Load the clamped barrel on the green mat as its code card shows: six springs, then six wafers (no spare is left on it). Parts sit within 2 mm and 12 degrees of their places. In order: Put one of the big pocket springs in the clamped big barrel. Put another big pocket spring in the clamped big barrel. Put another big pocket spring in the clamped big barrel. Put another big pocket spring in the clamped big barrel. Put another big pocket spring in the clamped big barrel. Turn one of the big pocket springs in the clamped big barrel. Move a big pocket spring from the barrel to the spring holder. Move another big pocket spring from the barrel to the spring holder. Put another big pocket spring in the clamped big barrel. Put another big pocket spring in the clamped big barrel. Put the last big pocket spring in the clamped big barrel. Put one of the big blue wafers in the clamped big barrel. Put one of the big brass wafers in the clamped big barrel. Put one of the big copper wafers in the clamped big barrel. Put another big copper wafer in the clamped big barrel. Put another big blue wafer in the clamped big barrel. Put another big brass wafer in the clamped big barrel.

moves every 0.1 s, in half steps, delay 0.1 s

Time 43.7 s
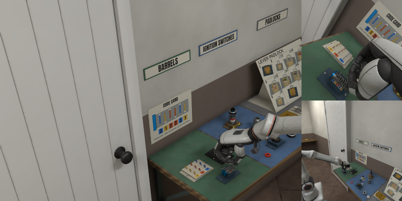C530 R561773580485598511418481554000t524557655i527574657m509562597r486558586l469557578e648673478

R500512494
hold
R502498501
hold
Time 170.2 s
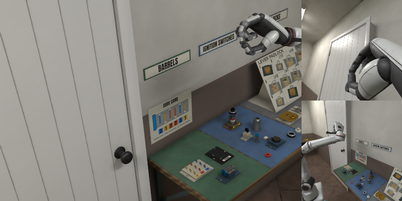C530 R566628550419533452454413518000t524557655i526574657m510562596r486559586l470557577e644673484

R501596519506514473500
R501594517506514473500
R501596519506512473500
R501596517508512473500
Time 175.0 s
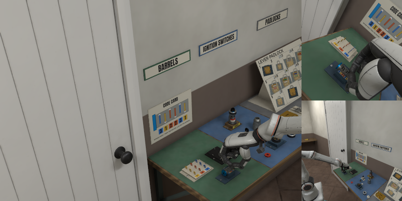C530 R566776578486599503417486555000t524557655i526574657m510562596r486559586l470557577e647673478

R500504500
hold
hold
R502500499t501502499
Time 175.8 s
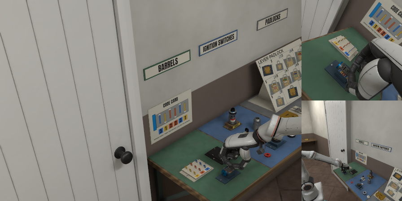C530 R566777578485599503417486555000t524557655i527574657m510562596r486559586l470557577e647673479

hold
Rt500500499i500500499m499500502r499500502l500499502
Rt500496500i499506500m499500506r500498504
Rt500494500i499509500m499500507r500497505l500500504
Ri499508500m500500507r500498505l500501504
Rt500497500m500500503r500500503l500500502
Rm500500502r500501502l500500502
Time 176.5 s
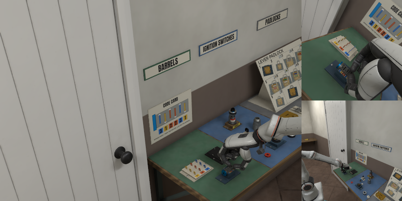C530 R566777578486599503417486555000t524551655i526582657m509562604r486556591l469557582e647673479

Rr500501502l501499501
R500496500l501499501
R501484502l501499501
R500474508502500501500
R495474524504500501500
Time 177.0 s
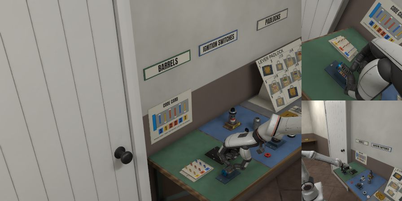C530 R566776578486599503417486555001t524550655i526584657m509562606r486557594l470556584e647673478

R488480538506500500500
R484486554508500500500
R483490564508502500500
R485500571506502500500
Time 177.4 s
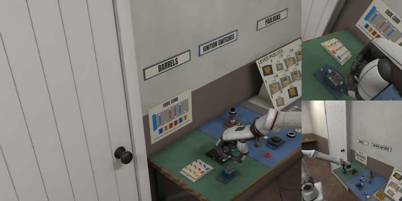C530 R564771586486599507417484554001t524550655i526584657m509562606r486557594l470556584e645673483

R484508573
R482514580
R480516588
R482518588
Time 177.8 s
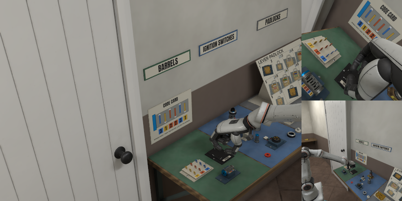C530 R561773603486599509417483554001t524550655i526584657m509562606r486557594l470556584e639674497

R484518583
R484520566
R487522550
R494522527
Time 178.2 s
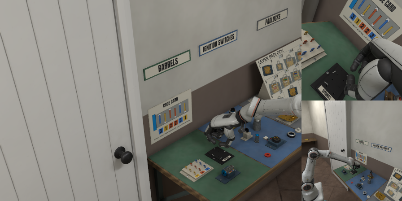C530 R557777621486599509417484554001t524550655i526584657m509562606r486557594l470556584e632678514

R498520508
R501510498
R501502498
hold
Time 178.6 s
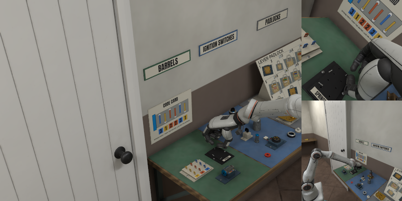C530 R556782625486599510418483554001t524550655i526584657m509562606r486557594l470556584e630680518

hold
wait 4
R501498496
hold
hold
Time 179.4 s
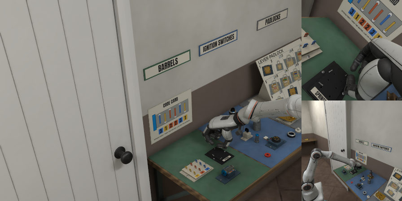C530 R556782624486598510418483554001t524550655i526584657m509562606r486557594l470556584e630680518

hold
R501500498
R499504496
R498508493
R498506493
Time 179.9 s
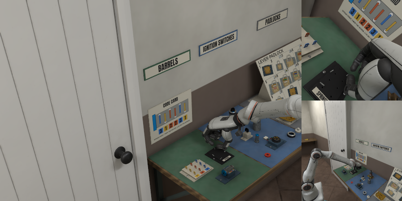C530 R555783624486598510418483554001t524550655i526584657m509562606r486557594l470556584e630680518

R498506493
R498504493
R499502496
hold
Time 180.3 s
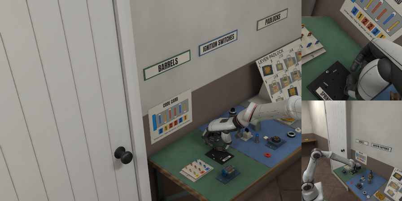C530 R555784623486598510418483554001t524550655i526584657m509562606r486557594l470556584e630680518

hold
R501500498
hold
R501500496
Rt500503500i500497500
Rt500505500i500495500
